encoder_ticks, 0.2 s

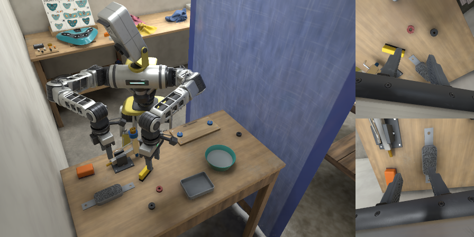R joints 108 19 -95 73 -74 95 -74, 507 -79 1029, 0 0 -100, 78 62 0, 50. L joints 116 14 -118 58 -57 87 -76, 557 118 1030, 0 1 -100, 92 -39 0, 50. Torso joints 367. Base. Camera 1213 222 1801, -77 -1 -64, -2 100 1
3272,2264,966,2883,1203,3132,1206,50,3373,2207,703,2709,1395,3041,1183,50,367,0,0,2048

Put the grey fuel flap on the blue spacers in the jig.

3272,2263,966,2885,1203,3132,1208,50,3375,2210,703,2715,1394,3040,1185,50,367,-2,0,2100
